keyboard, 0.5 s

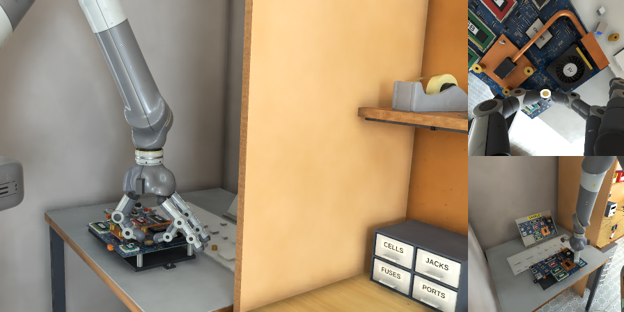R -173 381 1003, 0 100 0, 99 0 -16, 19, tips 0 -22 158, 30 118 162, 0 20 160, -30 118 162. Base. Camera 437, 1 18 98, 100 -4 0

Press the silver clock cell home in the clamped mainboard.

> r5 e3 x2 thumb 0 0 1 index 0 6 -5 ring 0 5 -4
